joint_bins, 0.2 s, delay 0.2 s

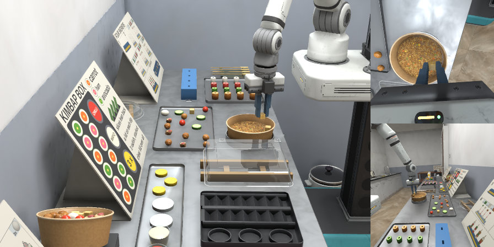R joints -54 35 114 1 30 130, 348 408 92, 1 1 -100, -97 -22 -1, 16. Torso joints 539. Base. Camera 558 1808 664, 2 -92 -40, -100 -2 0

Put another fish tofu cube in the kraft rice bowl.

128 128 128 128 128 128 31 128 128 128 128
